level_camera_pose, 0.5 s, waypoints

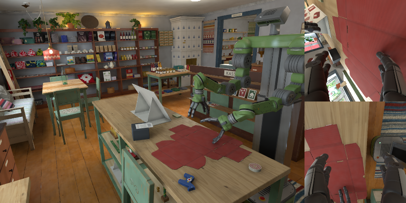R 315 498 1308, 0 100 0, 88 1 48, 126, tips 18 -74 147, 18 74 147, -18 74 147, -18 -74 147. L 333 539 1098, -71 61 36, 42 77 -49, 119, tips 18 61 150, 18 -74 147, -18 -74 147, -18 72 147. Base. Camera 607, -1 29 96, 100 5 0
R579625577500600500588501548126t500500500i500500500m500500500r500500500 L583635524429561536542577451119t500500500i500500500m500500500r500500500 B500500500

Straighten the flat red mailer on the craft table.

R579625577500600500588500548126m500499500r500501500 L592636512464589527556544430126t502526491r500502499
